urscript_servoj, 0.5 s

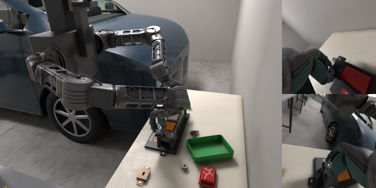R joints 88 30 -102 66 127 -93 -116, 541 -170 960, 2 0 -100, -85 53 -2, 20, tips 14 30 124, 24 65 126, 6 65 125, -10 40 66. L joints 94 25 -108 98 66 -100 136, 541 134 963, 0 0 -100, -47 -88 0, 18, tips 15 -26 124, 25 -59 126, 6 -60 125, -10 -41 63. Torso joints 370. Base. Camera 770 -866 1517, -36 82 -45, 93 37 -6
servoj([1.5406, 0.5281, -1.7770, 1.1484, 2.2159, -1.6195, -2.0161]) # right
rq_move(201) # right
set_thumb([0.014, 0.030, 0.124]) # right
set_index([0.024, 0.065, 0.126]) # right
set_middle([0.006, 0.065, 0.125]) # right
set_ring([-0.010, 0.040, 0.066]) # right
servoj([1.6453, 0.4400, -1.8834, 1.7167, 1.1435, -1.7498, 2.3662]) # left
rq_move(207) # left
set_thumb([0.015, -0.026, 0.124]) # left
set_index([0.025, -0.059, 0.126]) # left
set_middle([0.006, -0.060, 0.125]) # left
set_ring([-0.010, -0.041, 0.063]) # left
set_torso([0.370])
set_base([0.000, 0.000, 0.0000])

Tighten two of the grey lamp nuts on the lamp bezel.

servoj([1.6012, 0.8656, -1.8463, 1.5935, 2.1444, -0.9130, -1.0630]) # right
rq_move(249) # right
set_thumb([0.017, 0.047, 0.119]) # right
set_index([0.022, 0.055, 0.123]) # right
set_middle([0.006, 0.057, 0.122]) # right
set_ring([-0.010, 0.040, 0.060]) # right
servoj([1.7536, 0.7447, -2.0174, 1.9963, 0.8724, -1.0965, 1.5139]) # left
rq_move(248) # left
set_thumb([0.016, -0.045, 0.119]) # left
set_index([0.022, -0.049, 0.122]) # left
set_middle([0.006, -0.052, 0.122]) # left
set_ring([-0.010, -0.041, 0.058]) # left
set_torso([0.371])
set_base([0.000, 0.000, -0.0003])
